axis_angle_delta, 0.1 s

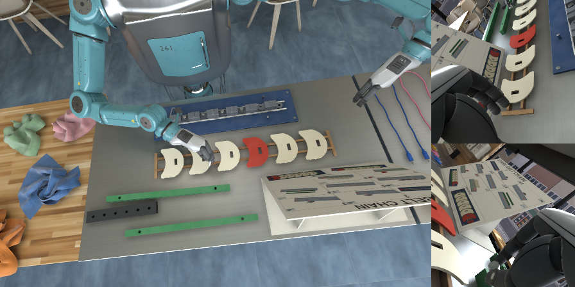R 537 58 84, 41 34 -84, 48 71 52, 2, tips 15 35 125, 16 59 126, 7 44 69. L 416 572 154, 0 0 -100, -58 81 0, 56, tips 15 -11 124, 21 -82 126, 4 -83 125. Base. Camera 751 121 736, -38 -5 -93, 11 99 -10

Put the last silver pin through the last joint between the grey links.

right position: -4.3 4.5 0.0; rotation: 0.59 0.62 -0.52 15.3; gripper: 0.0; thumb: 0.0 0.8 -0.2; index: 0.1 -0.6 -0.2; middle: 0.0 0.0 -0.1
left position: 0.0 0.0 0.0; gripper: 5.6; thumb: 0.0 0.0 0.0; index: 0.0 0.0 0.0; middle: 0.0 0.0 0.0
base: 0.0 0.0 0.0
